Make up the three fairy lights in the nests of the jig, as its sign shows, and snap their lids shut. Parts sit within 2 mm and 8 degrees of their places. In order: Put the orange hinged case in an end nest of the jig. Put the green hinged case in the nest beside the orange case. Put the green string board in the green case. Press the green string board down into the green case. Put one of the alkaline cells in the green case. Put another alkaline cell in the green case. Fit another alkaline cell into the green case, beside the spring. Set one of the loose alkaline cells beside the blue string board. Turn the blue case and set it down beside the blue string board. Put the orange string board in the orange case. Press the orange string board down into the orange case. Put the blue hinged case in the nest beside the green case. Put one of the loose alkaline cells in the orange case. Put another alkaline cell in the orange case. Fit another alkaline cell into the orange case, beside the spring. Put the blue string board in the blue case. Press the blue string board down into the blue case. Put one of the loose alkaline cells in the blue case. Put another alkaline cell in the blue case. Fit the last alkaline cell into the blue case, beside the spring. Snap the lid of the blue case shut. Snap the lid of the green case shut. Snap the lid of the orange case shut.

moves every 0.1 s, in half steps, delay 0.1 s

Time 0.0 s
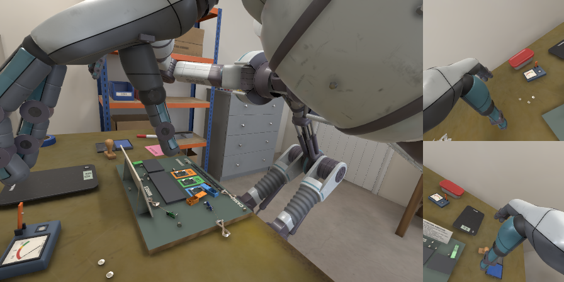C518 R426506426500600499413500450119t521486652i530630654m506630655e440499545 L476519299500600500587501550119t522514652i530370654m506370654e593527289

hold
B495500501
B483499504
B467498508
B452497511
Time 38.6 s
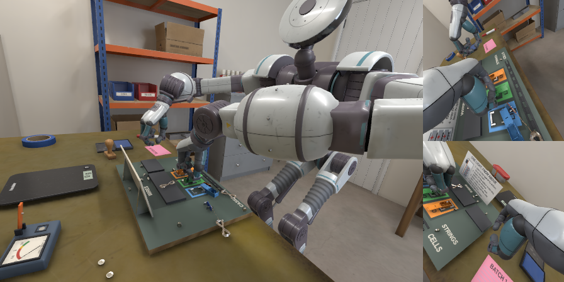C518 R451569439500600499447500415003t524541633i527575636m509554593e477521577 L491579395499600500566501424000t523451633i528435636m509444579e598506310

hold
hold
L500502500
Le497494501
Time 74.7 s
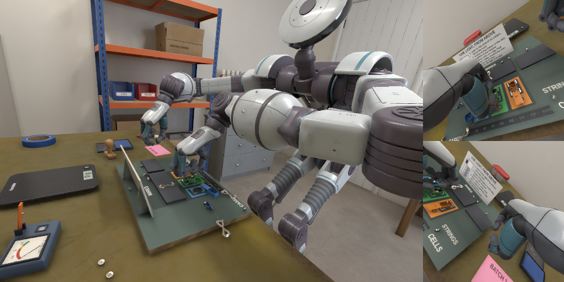C518 R451569439500600499447500415003t524541633i527575636m509554593e477521577 L490577396499600500577501563003t524459634i527425635m508446592e579518319

L499506497
L498506499
L498504499t500500501
hold
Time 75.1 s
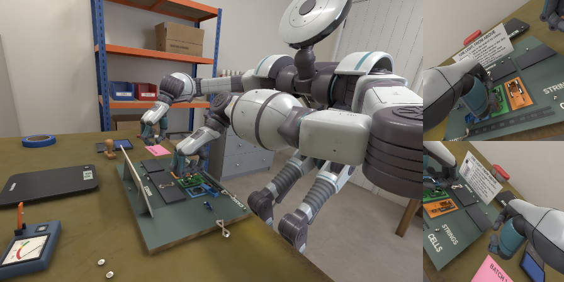C518 R451569439500600499447500415003t524541633i527575636m509554593e477521577 L490578395499600500577501563002t525458633i527425635m508446592e579518319

hold
L498502499
Lt500502501
hold
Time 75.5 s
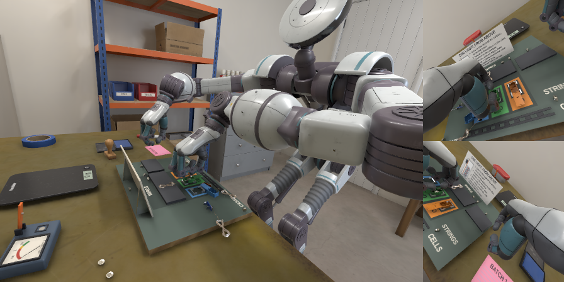C518 R451569439500600499447500415003t524541633i527575636m509554593e477521577 L490577395499600500577501563002t524458633i527425635m508446592e579518319

Lt500502501
hold
Lt500499501i500502500m500500501
L503504502t500495500i501505500
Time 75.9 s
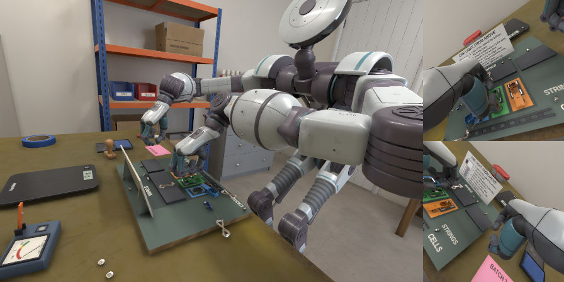C518 R451569439500600499447500415003t524541633i527575636m509554593e477521577 L490577395499600500577501563003t524459633i527425635m508446592e579518319

L505502503
L507502504t500496500i501505500
L505502503t500497500i500505500
L505502503t500497500i500505500
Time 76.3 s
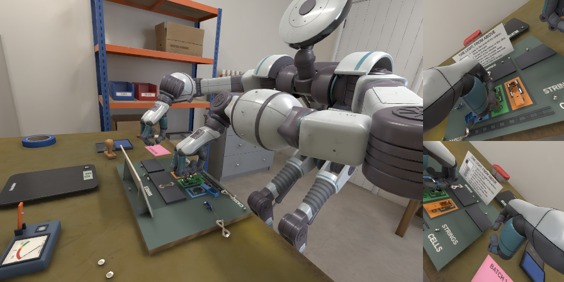C518 R451569439500600499447500415003t524541633i527575636m509554593e477521577 L490578396499600500577501563000t524453633i528431635m508446593e580518319

L505502503
Lt500497501
Lt500501500
Lt500499499i501504498m500500498
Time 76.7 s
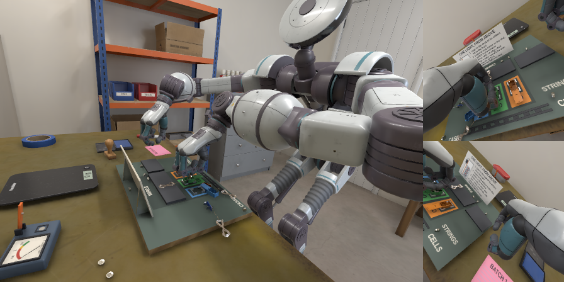C518 R451569439500600499447500415003t524541633i527575636m509554593e477521577 L491578396499600500577501563000t524450633i527433636m508446593e580519319

L500502500t500500499i501503498m500501496
Lt500499500
Li500502499m500500496
L500500500
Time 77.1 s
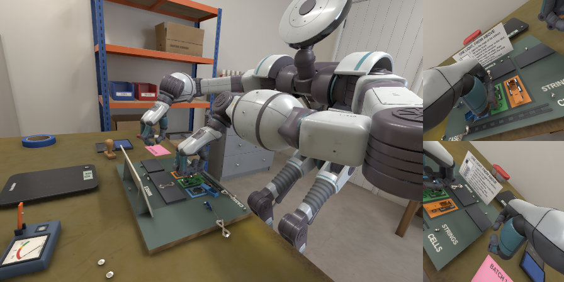C518 R451569439500600499447500415003t524541633i527575636m509554593e477521577 L491578396499600500577501563000t524451632i528435635m508447589e580519319

L500498500m500499497
L500496500
L500494500
L500494500
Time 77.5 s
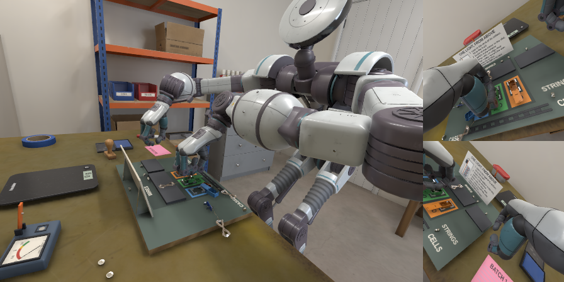C518 R451569439500600499447500415003t524541633i527575636m509554593e477521577 L491577396499600500577501563000t524451633i528435635m508446586e580518319

L498496499t500500499i500500499
L498498499t500503500i499496500m500500503
Lt500506500i499492500m500501505
Lt500506501i499492500
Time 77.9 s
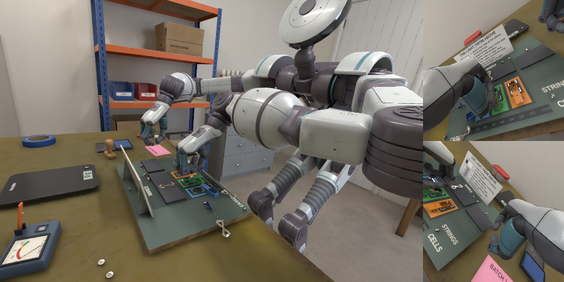C518 R451569439500600499447500415003t524541633i527575636m509554593e477521577 L491576396499600500577501563000t524453632i527432635m508446588e580518319

Lm500500503
Lm500499502
Lt500501500m500499502
hold
